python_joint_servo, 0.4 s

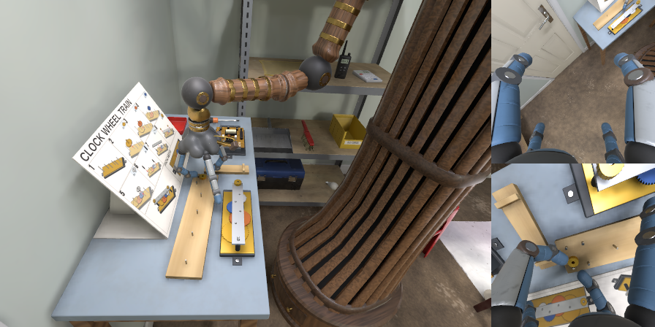R joints 16 10 -26 86 4 -95 4, 605 -183 30, 0 0 -100, 99 11 0, 31, tips 0 -26 163, 146 0 158, 0 25 162, -144 0 159. L joints 101 50 -46 132 83 -115 86, 427 566 582, 49 -16 -86, -27 -96 2, 195, tips 0 110 179, 110 0 179, 0 -110 179, -110 0 179. Torso joints 575. Camera 720 447 575, -31 -73 -61, -94 35 6
right.servo_j([0.280, 0.173, -0.456, 1.504, 0.076, -1.658, 0.071])
right.gripper.move(0.031)
right.move_thumb(0.000, -0.026, 0.163)
right.move_index(0.146, 0.000, 0.158)
right.move_middle(0.000, 0.025, 0.162)
right.move_ring(-0.144, 0.000, 0.159)
left.servo_j([1.758, 0.879, -0.800, 2.306, 1.457, -2.004, 1.508])
left.gripper.move(0.195)
left.move_thumb(0.000, 0.110, 0.179)
left.move_index(0.110, 0.000, 0.179)
left.move_middle(0.000, -0.110, 0.179)
left.move_ring(-0.110, 0.000, 0.179)
torso.move(0.575)

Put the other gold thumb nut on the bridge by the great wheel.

right.servo_j([0.276, 0.176, -0.456, 1.453, 0.076, -1.611, 0.062])
right.move_index(0.145, 0.000, 0.158)
right.move_ring(-0.147, 0.000, 0.157)
